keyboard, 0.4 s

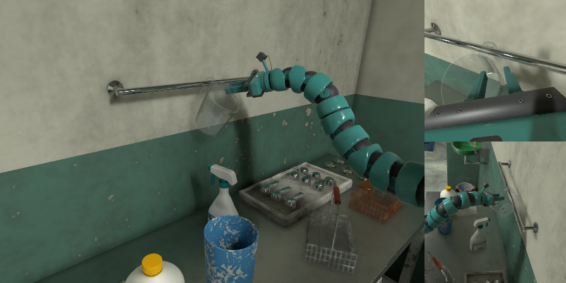R 68 158 989, -87 24 43, 37 -25 89, 36. Camera 728, 0 35 94, 100 -1 0

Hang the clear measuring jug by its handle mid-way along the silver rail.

> d47 r15 s39 k3 l3 z38
